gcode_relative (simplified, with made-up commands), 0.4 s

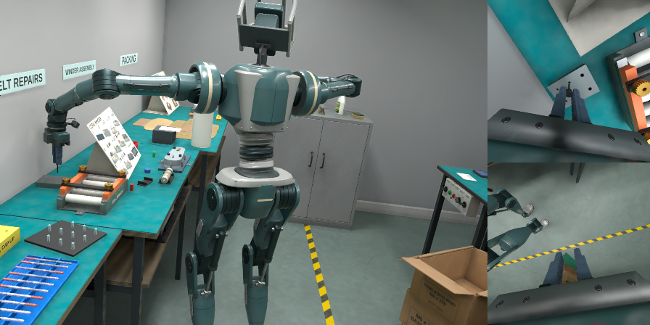R 339 -299 245, 0 0 -100, 87 -50 0, 22. L 296 683 88, 0 0 -100, -92 -40 0, 12. Base. Camera -1367 730 644, 85 -43 -30, -42 -90 12

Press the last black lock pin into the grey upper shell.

T2 G91 G1 X31.1 Y-27.5 Z73.6 A-0.1 B0.0 C0.9 S7.5
